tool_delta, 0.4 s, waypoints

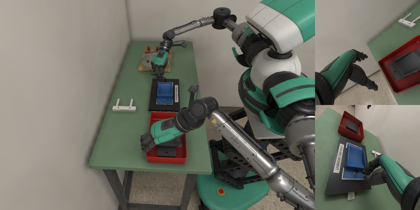R 9 620 850, -4 99 -11, -48 -11 -87, 0, tips 15 38 124, 24 53 125, 5 54 125, -10 43 56, -22 42 51. L 8 527 344, 0 100 0, 100 0 -8, 96, tips 15 10 124, 21 -102 125, 4 -104 125, -12 -104 121, -28 -102 104. Base. Camera 695, -1 71 71, 100 2 0

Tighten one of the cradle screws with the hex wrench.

R501493500499497526500t502516494i498491496m500492496r500500500l500500501 L500500500500500500500t500501500i500499500m500501500r500500500l500498500 B500500500
